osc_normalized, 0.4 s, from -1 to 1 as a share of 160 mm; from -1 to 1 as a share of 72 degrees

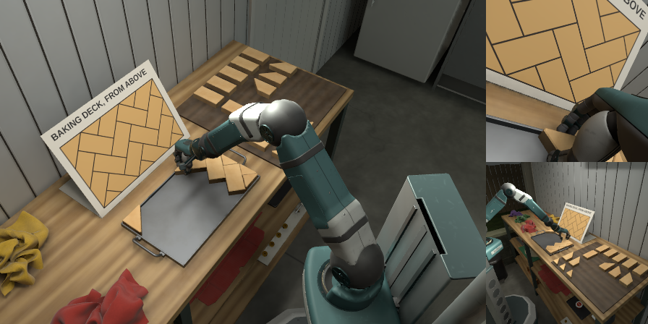R 453 -494 30, 16 0 -99, 45 -89 7, 27, tips 15 22 125, 21 61 126, 5 68 124. Base. Camera 370 429 1114, -8 -65 -76, -100 9 3

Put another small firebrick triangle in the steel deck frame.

[0.000, 0.000, 0.000, 0.000, 0.000, 0.000, 0.05, 0.003, -0.052, 0.002, -0.001, 0.096, 0.002, -0.003, 0.065, 0.004, 0.000, 0.000, 0.000]
